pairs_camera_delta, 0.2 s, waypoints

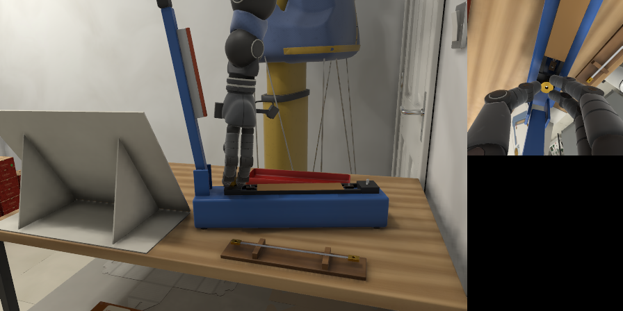R -2 42 779, -9 97 24, 16 26 -95, 14, tips 0 -19 176, 15 17 177, -15 17 177. Base. Camera 356, -4 -96 -27

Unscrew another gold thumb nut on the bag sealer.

position x=-1 y=+0 z=-1 rotation rx=-0.9 ry=-21.7 rz=-6.0 grip=-13 thumb thumb_x=+0 thumb_y=+11 thumb_z=-4 index index_x=+0 index_y=-8 index_z=-2 middle middle_x=+0 middle_y=-8 middle_z=-3 | base forward=+0 left=+0 turn_left=+0.0
